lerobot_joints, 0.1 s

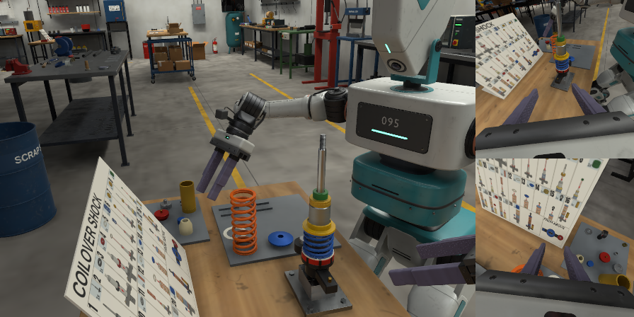R joints 73 61 -60 122 -121 87 57, 533 -271 908, 61 -1 -79, -3 -100 -1, 48. L joints 56 73 -42 95 -49 81 -64, 450 256 947, 8 -82 -57, -99 -10 0, 88. Torso joints 239. Base. Camera 984 512 1357, -54 -76 -37, -81 59 -4
{"right_j1.pos": 73.1, "right_j2.pos": 60.9, "right_j3.pos": -59.9, "right_j4.pos": 122.0, "right_j5.pos": -120.8, "right_j6.pos": 86.8, "right_j7.pos": 56.8, "right_grip.pos": 38, "left_j1.pos": 55.6, "left_j2.pos": 72.5, "left_j3.pos": -41.7, "left_j4.pos": 95.0, "left_j5.pos": -48.7, "left_j6.pos": 81.2, "left_j7.pos": -63.8, "left_grip.pos": 68, "t1.pos": 238.9, "forward.pos": 0.0, "left.pos": 0.0, "turn_left.pos": 0.0}

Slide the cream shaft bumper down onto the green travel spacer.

{"right_j1.pos": 69.8, "right_j2.pos": 62.1, "right_j3.pos": -61.5, "right_j4.pos": 119.7, "right_j5.pos": -128.1, "right_j6.pos": 90.8, "right_j7.pos": 68.6, "right_grip.pos": 38, "left_j1.pos": 55.7, "left_j2.pos": 72.5, "left_j3.pos": -41.7, "left_j4.pos": 94.9, "left_j5.pos": -48.8, "left_j6.pos": 81.2, "left_j7.pos": -63.8, "left_grip.pos": 68, "t1.pos": 238.9, "forward.pos": -0.2, "left.pos": -0.1, "turn_left.pos": 0.0}
